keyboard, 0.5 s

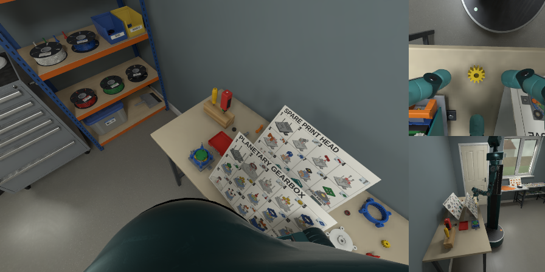R 311 786 -34, 0 100 0, -23 0 97, 65, tips 0 -42 153, 34 20 153, -35 20 153. Base. Camera 856, 0 82 57, 100 0 0

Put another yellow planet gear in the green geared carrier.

> d1 f9 w1 x32 thumb 0 11 -1 index -10 -5 -1 middle 10 -6 -1
